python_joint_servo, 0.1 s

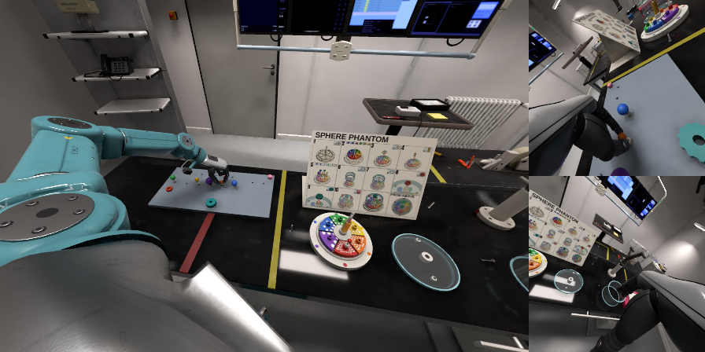R joints 26 116 10 124 109 -72 37, 341 -356 427, 0 0 -100, 100 0 0, 96, tips 15 -12 123, 21 106 124, 4 106 125. L joints 75 85 -104 78 135 -35 -65, 400 544 50, 0 1 -100, -88 47 0, 3, tips 15 -33 124, 16 -59 125, 6 -44 71. Torso joints 457. Base. Head 39 42. Camera 93 53 571, 58 47 -67, 63 -77 0
right.servo_j([0.445, 2.019, 0.177, 2.169, 1.896, -1.264, 0.641])
right.gripper.move(0.096)
right.move_thumb(0.015, -0.012, 0.123)
right.move_index(0.021, 0.106, 0.124)
right.move_middle(0.004, 0.106, 0.125)
left.servo_j([1.309, 1.489, -1.816, 1.354, 2.352, -0.607, -1.131])
left.gripper.move(0.003)
left.move_thumb(0.015, -0.033, 0.124)
left.move_index(0.016, -0.059, 0.125)
left.move_middle(0.006, -0.044, 0.071)
torso.move(0.457)
base.move(0.000, 0.000, 0.000)
head.move(0.687, 0.731)

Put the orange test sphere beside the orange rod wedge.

left.gripper.move(0.000)
left.move_thumb(0.016, -0.041, 0.122)
left.move_index(0.017, -0.052, 0.123)
left.move_middle(0.006, -0.044, 0.068)
